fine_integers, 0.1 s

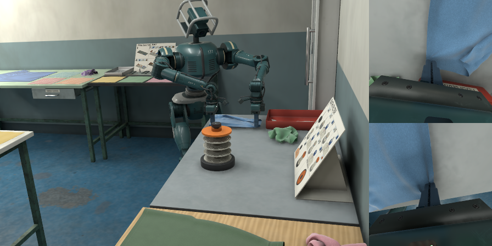R 484 -62 14, 0 0 -100, 86 -51 0, 2. L 603 147 23, 0 -1 -100, -86 52 -1, 2. Base. Camera 2468 -714 712, -92 23 -31, 26 96 -6
48386,-6174,1363,27237,15610,17,218,60296,14674,2281,-15443,27357,-110,213,0,0,0

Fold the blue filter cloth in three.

48174,-6161,1363,27211,15597,-46,272,60247,14716,2520,-15423,27320,-130,298,0,10,0
